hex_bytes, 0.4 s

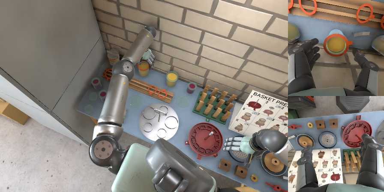R 443 1024 178, 0 100 -1, -91 0 41, 126, tips 0 -75 145, 23 74 147, 0 74 147, -23 74 147. L -16 1167 759, -1 100 0, -94 0 34, 90, tips 0 55 145, 23 -53 147, 0 -53 147, -23 -53 147. Base. Camera 1291, -1 91 41, 100 1 0

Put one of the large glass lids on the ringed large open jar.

8008008008008008000008008008008008008008008008008008008007F98037C980080080047D800800800800800800800800800800800800800800800
